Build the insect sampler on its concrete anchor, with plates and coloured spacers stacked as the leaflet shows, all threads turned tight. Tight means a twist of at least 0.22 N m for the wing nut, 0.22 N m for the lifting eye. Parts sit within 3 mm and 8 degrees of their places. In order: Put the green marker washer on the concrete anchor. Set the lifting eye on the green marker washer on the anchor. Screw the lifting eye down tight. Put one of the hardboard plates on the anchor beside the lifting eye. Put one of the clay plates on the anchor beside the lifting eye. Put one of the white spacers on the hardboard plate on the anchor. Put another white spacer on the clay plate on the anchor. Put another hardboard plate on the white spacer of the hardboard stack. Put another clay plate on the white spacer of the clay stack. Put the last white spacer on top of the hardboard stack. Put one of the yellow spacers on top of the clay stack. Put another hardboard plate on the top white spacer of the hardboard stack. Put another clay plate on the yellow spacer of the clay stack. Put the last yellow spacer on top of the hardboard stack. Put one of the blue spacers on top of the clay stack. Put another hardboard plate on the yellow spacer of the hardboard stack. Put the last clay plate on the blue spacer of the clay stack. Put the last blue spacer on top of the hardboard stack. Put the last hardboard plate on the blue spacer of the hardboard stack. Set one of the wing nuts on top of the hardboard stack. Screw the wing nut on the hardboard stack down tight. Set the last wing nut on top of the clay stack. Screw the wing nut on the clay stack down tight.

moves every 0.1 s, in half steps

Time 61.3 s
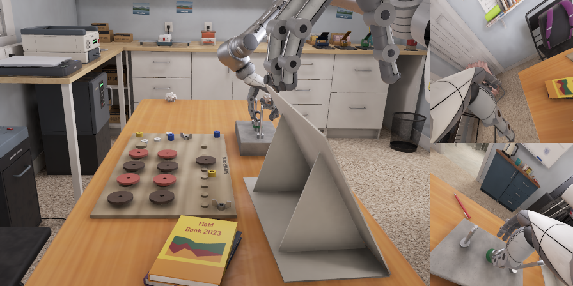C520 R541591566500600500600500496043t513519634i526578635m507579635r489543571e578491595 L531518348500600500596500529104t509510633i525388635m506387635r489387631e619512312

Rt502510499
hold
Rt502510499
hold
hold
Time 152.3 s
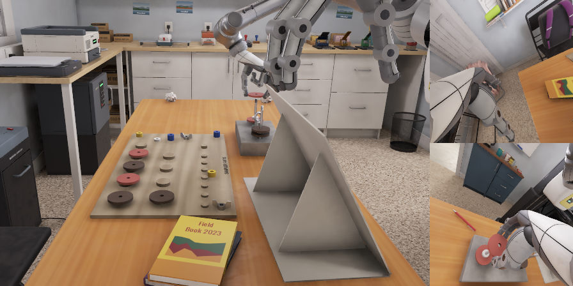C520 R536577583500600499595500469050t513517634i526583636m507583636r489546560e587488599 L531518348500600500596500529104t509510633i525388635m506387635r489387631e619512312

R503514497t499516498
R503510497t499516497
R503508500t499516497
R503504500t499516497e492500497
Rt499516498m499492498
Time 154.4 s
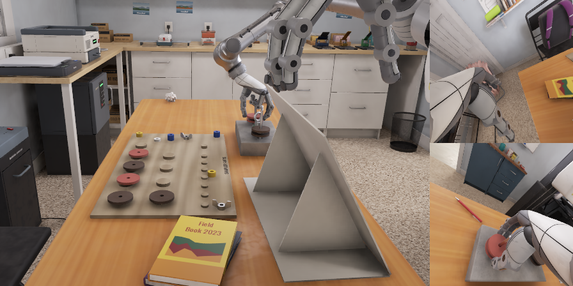C520 R536595583500600500595500469054t513515634i526585636m506585636r489546560e582497598 L531518348500600500596500529104t509510633i525388635m506387635r489387631e619512312

Ri500501500m500501500
Rt499496500i500505500m500505500r500500501
Rr500498505
Rt500498500r500499506
Rr500499506
R504490499r500499506
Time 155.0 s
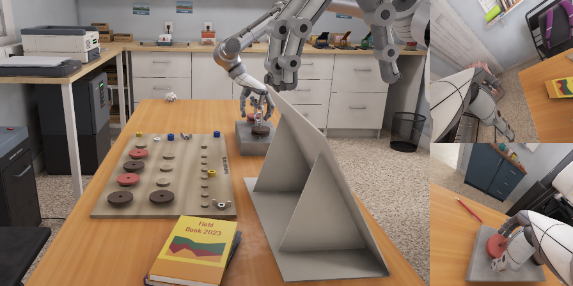C520 R536595583500600500595500469062t512512634i526590636m506590636r489545567e582497598 L531518348500600500596500529104t509510633i525388635m506387635r489387631e619512312

R504476499
R501456499r500499503
R501438499
R503426500r500500501
R501426499
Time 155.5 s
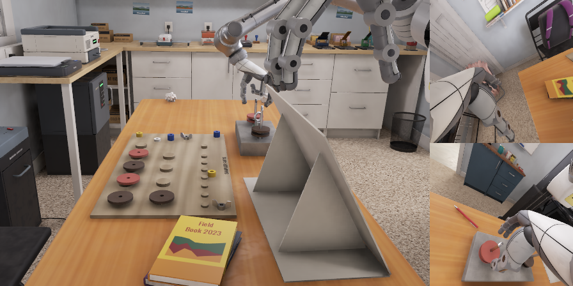C520 R536582583500600500595500469062t512512634i526590636m506590636r489544571e585491598 L531518348500600500596500529104t509510633i525388635m506387635r489387631e619512312

R503438497
R501456499
R503474500
hold
hold
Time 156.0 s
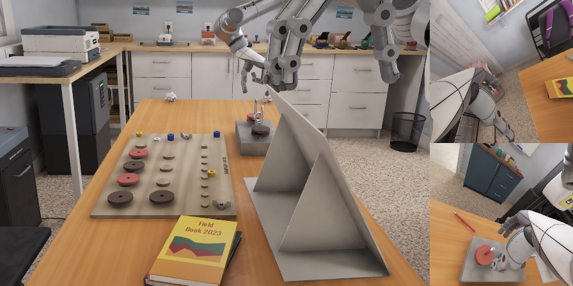C520 R537574583500600500595500469062t512512634i526590636m506590636r489544571e588487599 L531518348500600500596500529104t509510633i525388635m506387635r489387631e619512312

R501498499
hold
Ri499501500m500499499
Rt499495501i497507501m499488495
Rt498487501i494515501m499468478
Rt497482499i494518499m500462459
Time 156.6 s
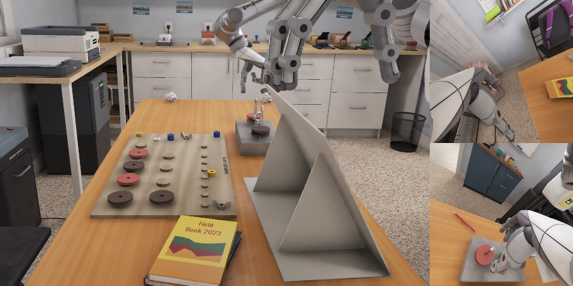C520 R537574583500600500595500469064t511506635i523598637m506574628r489544571e588487599 L531518348500600500596500529104t509510633i525388635m506387635r489387631e619512312

Rt497484498i493514497m501473457
Rm501489472
hold
Rm500499494
Rm500500495
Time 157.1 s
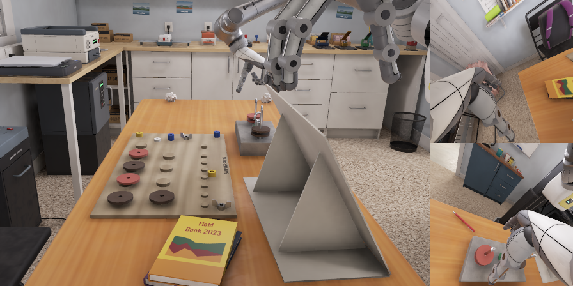C520 R537574583500600500595500469073t509490633i516612634m506547583r489544571e588487599 L531518348500600500596500529104t509510633i525388635m506387635r489387631e619512312

hold
hold
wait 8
R497482497500504500500
R492468497500512500500t500503501i500493502
R478466493503528500500t501507501i500490502
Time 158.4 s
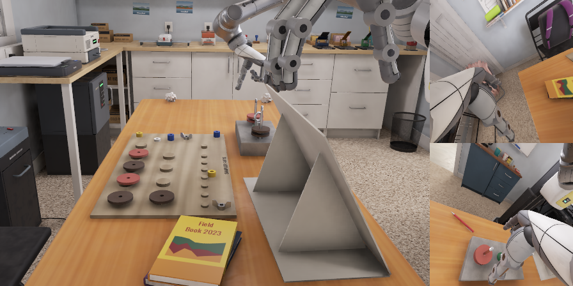C520 R535571583500600500594500465072t509490633i516611634m506547580r489544571e588486598 L531518348500600500596500529104t509510633i525388635m506387635r489387631e619512312

R465476489503544500500t501510501i500488501
R454486485501554499500t502511500i500489500
R451492485501558499500t501509499i500490497
R451494485501558499500t502508498i500490494
R454494485501558499500t502509495i500491491
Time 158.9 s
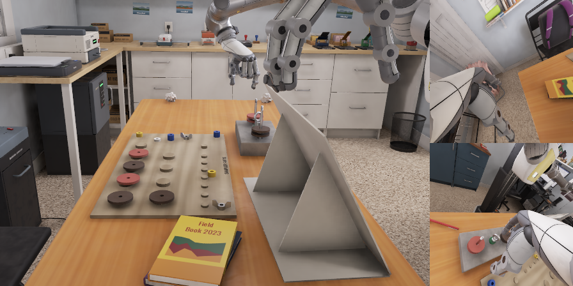C520 R524567580502600502568500427046t511506633i516591633m506547580r489544571e584489597 L531518348500600500596500529104t509510633i525388635m506387635r489387631e619512312

R453494484501558499500t502510492i500491491e482506492
R451496485501560499500t503510490i501491494
R451496485501560499500t502509493i501490497
R452500487501560499500t502509496i501495499
R451502485500558500500t501507499i500497500
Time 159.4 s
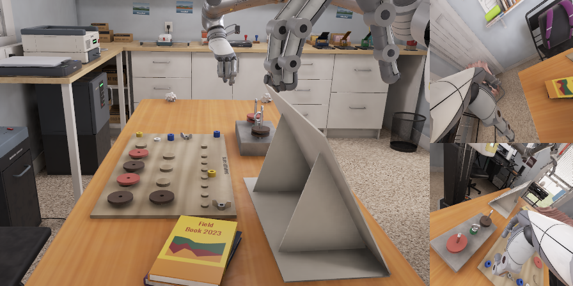C520 R511567576506600501521500402024t515521622i517576624m506547580r489544571e580491596 L531518348500600500596500529104t509510633i525388635m506387635r489387631e619512312

R452504487500558500500t501505500i500497500
R451508485500560500500t500499502i500499500
R452510487500560500500t499496501i501496499m500500499r500500499
R452514487500560500500t500501500i500499500m500501500r500500501
R452516487500560500500t501504499i500499500r500500501
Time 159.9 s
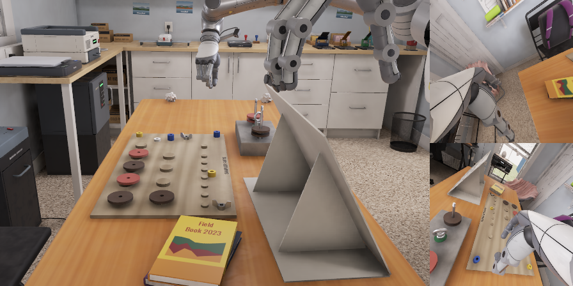C520 R497570573509600497468500405021t515523623i518573623m506547580r489544571e580492596 L531518348500600500596500529104t509510633i525388635m506387635r489387631e619512312

R452520487500560500500t501508498i500496499m500500499r500500499
R452524487500558500500t501503499i499500500m500500501r500500499e493502495
R454528485500558500500i500501500m500500501r500499500e489502494
R454530485500560503500m500500501r500500501e487504495
R454532485500560503500e486506494
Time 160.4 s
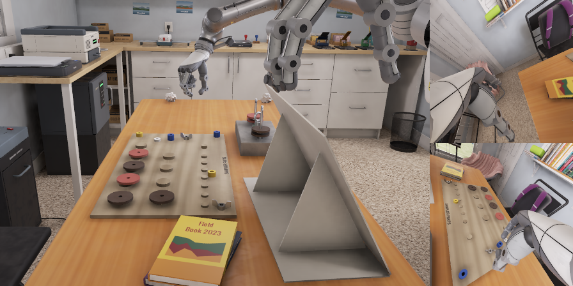C520 R484577569508599492424501435016t516528622i518574623m506547580r489543571e578493595 L531518348500600500596500529104t509510633i525388635m506387635r489387631e619512312

R454534485499560501500
R452534487499560501500
R454534485500558503500
R455532484500558503500
R455530481500556503500
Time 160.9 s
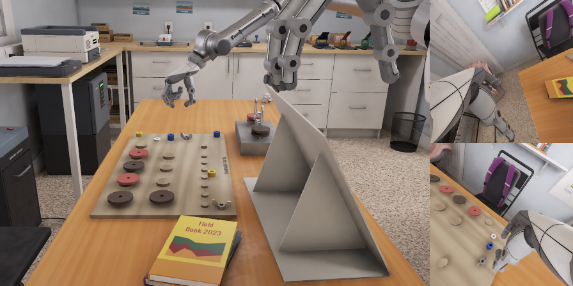C520 R471586566504599487401502484016t516528622i518574623m506547580r489544571e572495592 L531518348500600500596500529104t509510633i525388635m506387635r489387631e619512312

R455532481498556504500
R454534483498558504500
R457540486498556504500
R461542487498548504500
R476540492500532503500
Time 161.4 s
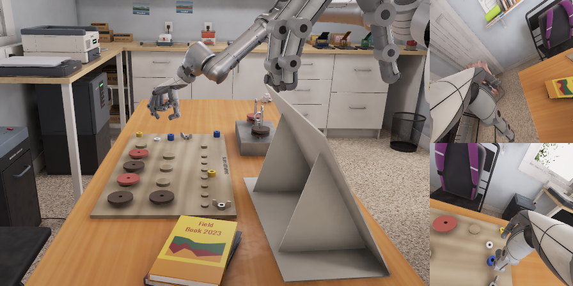C520 R459596562496599484405501532016t516528622i518574623m506547580r489544571e563509586 L531518348500600500596500529104t509510633i525388635m506387635r489387631e619512312

R490532495501516501500
R500520497
hold
R503498500501500501500
hold
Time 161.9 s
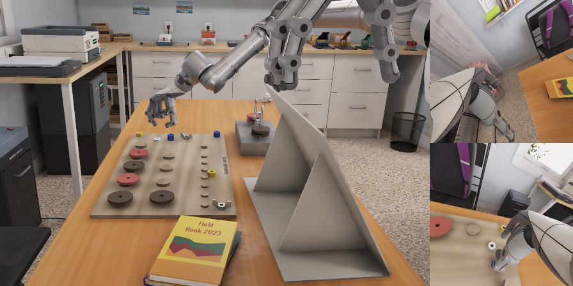C520 R457601562494599485408500539016t516528622i518574623m506547580r489544571e562513585 L531518348500600500596500529104t509510633i525388635m506387635r489387631e619512312

hold
hold
hold
R499508496
R493520493
R488532490
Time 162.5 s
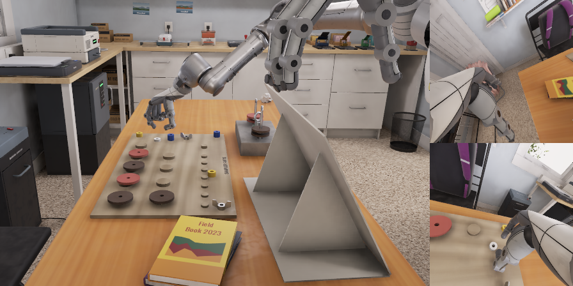C520 R456604561494599485408500539016t516528622i518574623m506547580r489544571e561515583 L531518348500600500596500529104t509510633i525388635m506387635r489387631e619512312

R486536491
R492532494e484524480
R497526497
R500520497
R503518500
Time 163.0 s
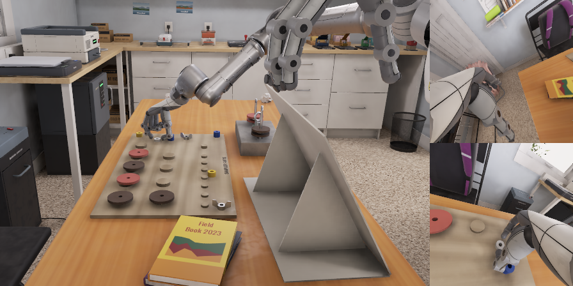C520 R454612560494599485408500539016t516528622i518574623m506547580r489544571e558521580 L531518348500600500596500529104t509510633i525388635m506387635r489387631e619512312

R503508500
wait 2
Rt500501500i500499500
Rt501504500i500496500
hold
Rt500504500i500496500
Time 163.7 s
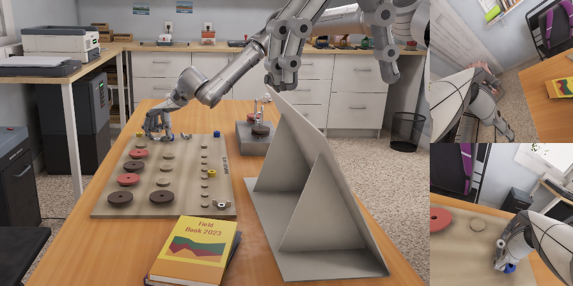C520 R454613560494599486408500539012t517531622i518571623m507547580r489544571e557522579 L531518348500600500596500529104t509510633i525388635m506387635r489387631e619512312

Rt501504501i501496501
Rt501504501i501496501
Rt501505500i501496500
Rt500502499i500498499
Rt500504498i500495498m500500497r500500497
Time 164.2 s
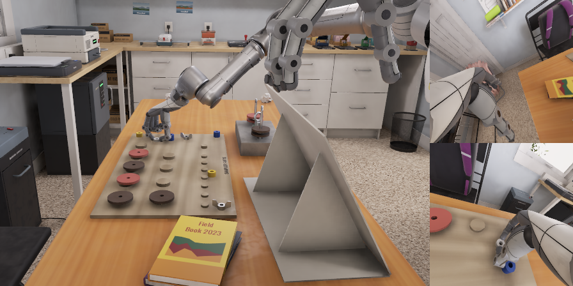C520 R454612560494599486408500539007t517535623i519569624m507547580r489544571e557522579 L531518348500600500596500529104t509510633i525388635m506387635r489387631e619512312

Rt500504498
Rt500505498m500500496r500500497
Rm500500497r500500497
Rt500505499i501495498m500500497r500500497
Rt500505499m500500497r500500497
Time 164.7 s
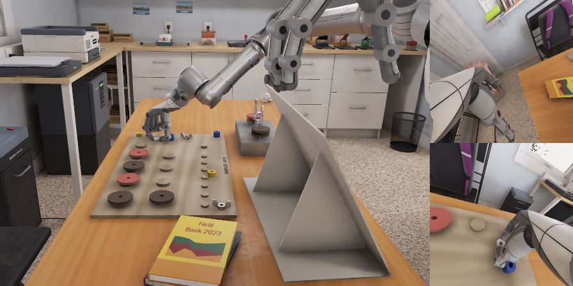C520 R454612560494599486408500539006t517535622i518568623m507547575r489544567e557522579 L531518348500600500596500529104t509510633i525388635m506387635r489387631e619512312

Rt500505499m500500497r500500497
hold
R501490499t500505499m500501497r500501498
R501480499
R503466500
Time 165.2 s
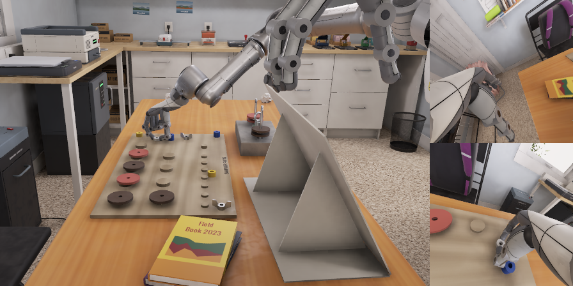C520 R454611560494599486408500539006t517535622i518568623m507548570r489545563e558521580 L531518348500600500596500529104t509510633i525388635m506387635r489387631e619512312

R506454500500498500500r500501499
R521438497500486500500
R539426492500468500500
R556426489500454500500
R567432487499444499500
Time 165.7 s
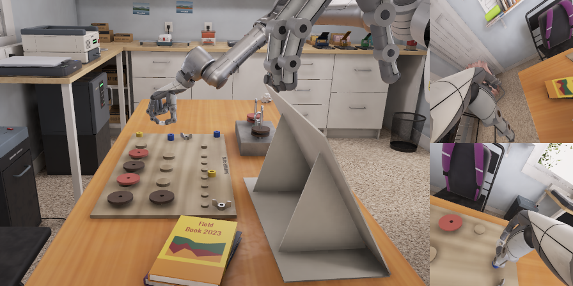C520 R461596559496599485402499520006t517535622i518568623m507548570r489545562e564508587 L531518348500600500596500529104t509510633i525388635m506387635r489387631e619512312

R573438485499440499500e539420524
R573438485499438499500
R573440487499438499500
R573442485499438499500
R574448483500438497500
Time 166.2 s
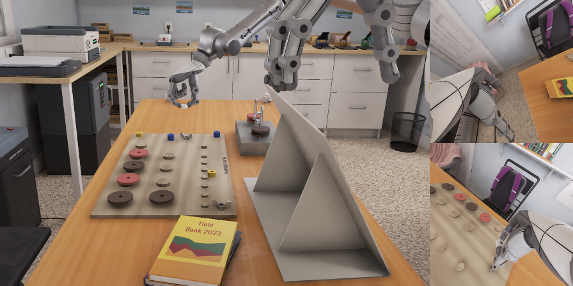C520 R479581556504599486406499467006t517535622i518568623m507548570r489546562e576490593 L531518348500600500596500529104t509510633i525388635m506387635r489387631e619512312

R574452480500438497500
R573456479497438497500
R572462480497438497500
R573468482497438497500
R573474482500438497500
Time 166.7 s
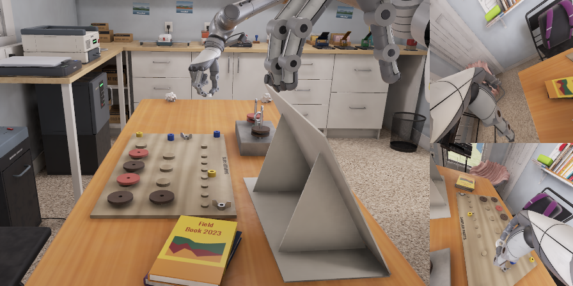C520 R498571552511599490436500423006t517535622i518568623m507548570r489546562e583486596 L531518348500600500596500529104t509510633i525388635m506387635r489387631e619512312

R571478483500436497500
R573482482499438496500
R574488483499438496500
R573492485500438497500
R573494485499438499500
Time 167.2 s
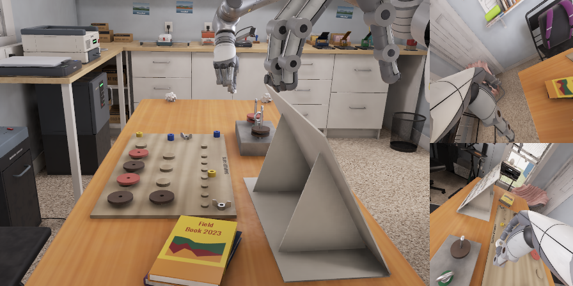C520 R516568548515599498486500401006t517535622i518568623m507548570r489546562e586484597 L531518348500600500596500529104t509510633i525388635m506387635r489387631e619512312

R573498485500440497500
R570502484500444497500
R560502485500448497500
R547500489500460497500
R531500493500474497500
